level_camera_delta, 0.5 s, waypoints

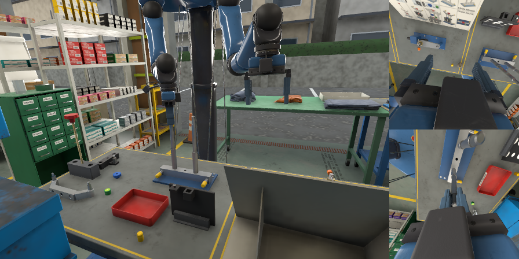R -107 230 823, 0 100 0, 6 0 -100, 15. L 207 121 613, 1 99 -13, -92 6 39, 94. Base. Camera 1231, -1 31 95, 100 4 0

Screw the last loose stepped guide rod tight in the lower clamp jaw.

R498500501500626500485 L499500500 B500500500
